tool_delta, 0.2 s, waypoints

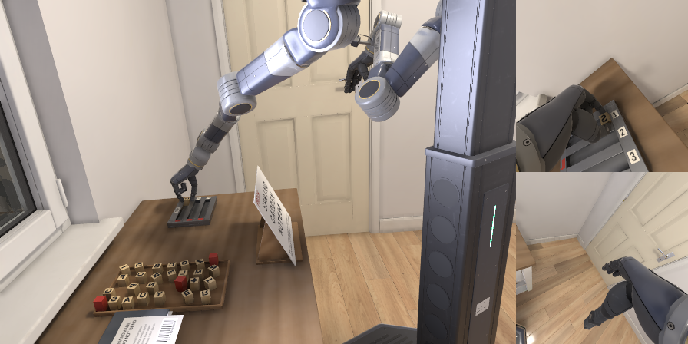R 328 216 1304, 0 100 0, -46 0 89, 96, tips 15 -12 123, 21 106 124, 4 106 125, -13 107 122, -28 104 102. L -309 516 1211, 0 100 0, 100 0 -3, 11, tips 15 -28 124, 15 -63 125, 7 -45 62, -10 -42 56, -22 -42 51. Base. Camera 550, -4 34 94, 99 10 0

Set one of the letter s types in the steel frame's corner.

R500500500500500500500 L500500501500500500503t500502500i500497500m500500500r500500500l501500500 B500500500
